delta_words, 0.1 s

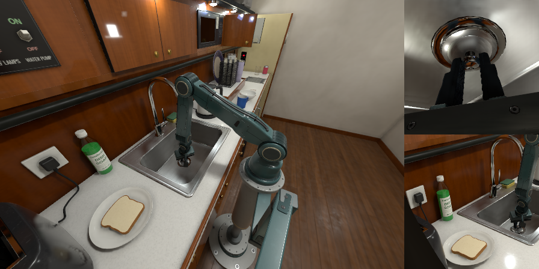R -120 667 601, -15 93 35, -92 0 -39, 20. Camera 695, 0 61 79, 100 0 0

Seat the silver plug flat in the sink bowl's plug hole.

R down 3 near 1 open 40
